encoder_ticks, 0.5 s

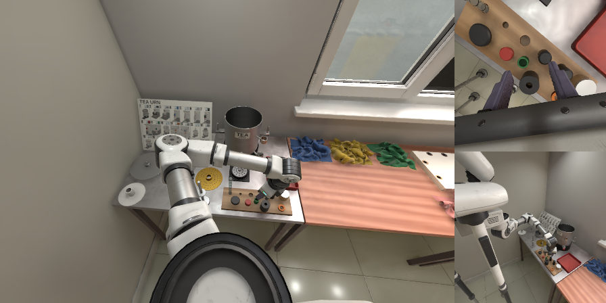R joints -26 84 106 127 113 93 -144, 573 -188 107, 20 17 -97, 65 -76 0, 54. Torso joints 675. Base. Camera 248 -6 744, 67 -5 -74, -8 -100 0
1749,3004,3255,3496,3339,3108,412,54,675,0,0,2048

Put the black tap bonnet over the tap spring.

1771,2970,3289,3515,3370,3102,359,54,675,0,0,2048
